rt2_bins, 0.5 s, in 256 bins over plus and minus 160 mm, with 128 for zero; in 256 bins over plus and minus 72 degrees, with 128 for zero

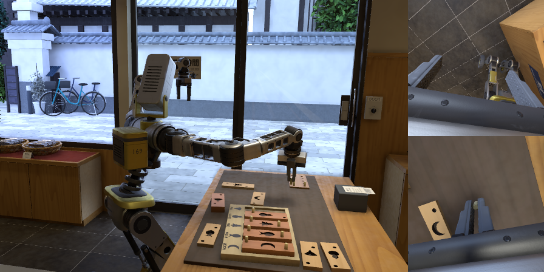R 450 -497 949, 24 18 -96, 60 -80 0, 9. L 432 377 1220, 0 0 -100, 0 -100 0, 110. Base. Camera -669 -1504 1403, 55 82 -19, 83 -55 2

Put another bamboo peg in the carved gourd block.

0 44 59 128 128 128 128 255 128 128 128 128 128 128 0 128 128 128
